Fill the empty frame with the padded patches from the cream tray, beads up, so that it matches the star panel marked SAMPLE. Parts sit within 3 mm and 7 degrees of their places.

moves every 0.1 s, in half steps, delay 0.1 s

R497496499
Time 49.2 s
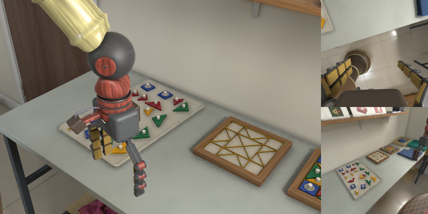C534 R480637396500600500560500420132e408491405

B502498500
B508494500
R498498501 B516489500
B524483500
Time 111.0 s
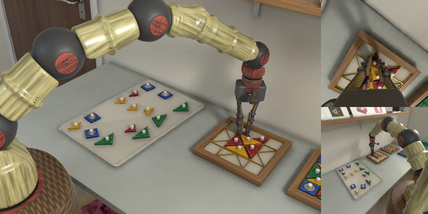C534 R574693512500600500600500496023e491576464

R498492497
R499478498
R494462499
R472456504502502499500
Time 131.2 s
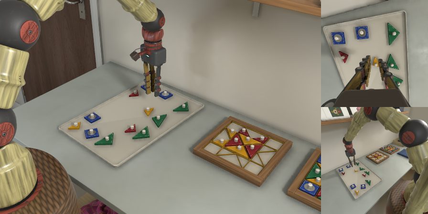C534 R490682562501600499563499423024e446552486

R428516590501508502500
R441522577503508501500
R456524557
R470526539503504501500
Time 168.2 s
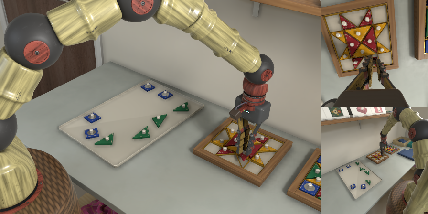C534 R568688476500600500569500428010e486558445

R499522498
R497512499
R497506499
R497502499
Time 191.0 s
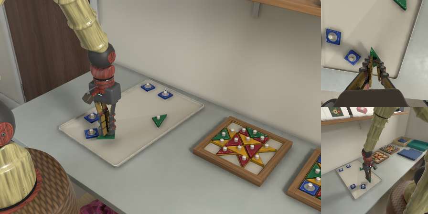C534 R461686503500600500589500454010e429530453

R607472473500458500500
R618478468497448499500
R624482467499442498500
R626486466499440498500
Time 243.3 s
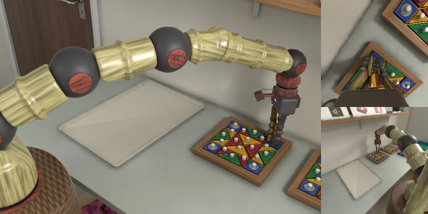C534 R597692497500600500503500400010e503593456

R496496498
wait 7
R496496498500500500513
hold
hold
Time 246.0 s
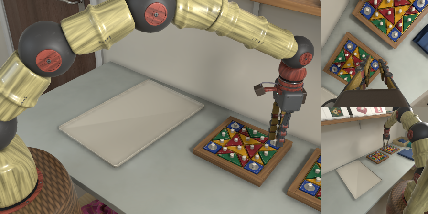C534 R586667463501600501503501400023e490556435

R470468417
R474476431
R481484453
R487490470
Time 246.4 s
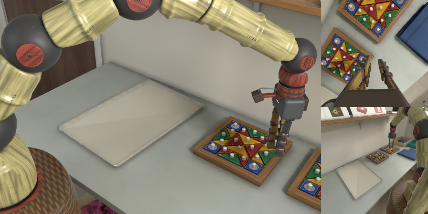C534 R581662447501600501503501400023e485548428

hold
R497494495
R497496499
hold
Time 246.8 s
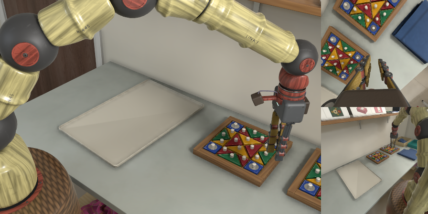C534 R580661445500600500503500400023e485548427

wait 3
R495496503
hold
R495494503
hold
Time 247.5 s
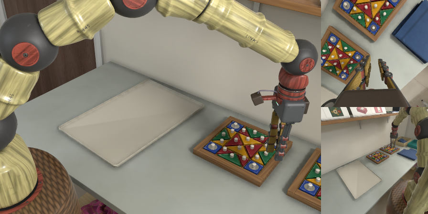C534 R580661445500600500503500400023e485548428

hold
hold
hold
hold
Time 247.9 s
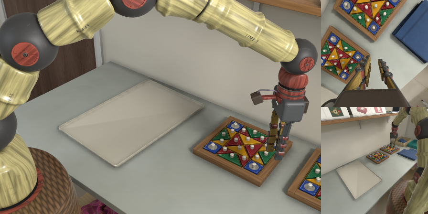C534 R580661445500600500503500400023e485548428

hold
hold
hold
hold
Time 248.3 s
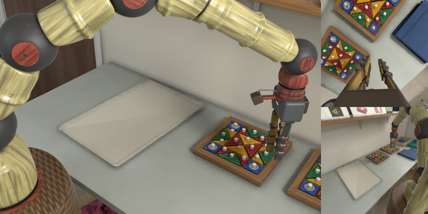C534 R580661445500600500503500400023e485548428

done
